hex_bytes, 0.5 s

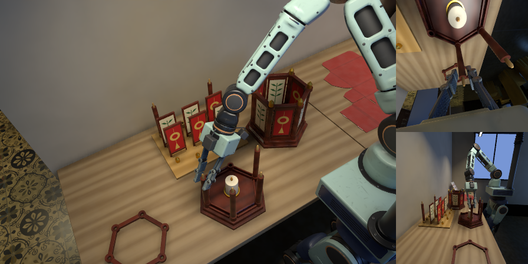R -60 791 503, -38 86 -33, 66 1 -75, 28. Base. Camera 984, -7 75 66, 100 10 0

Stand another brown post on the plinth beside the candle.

68A80756D800800800B42800800800
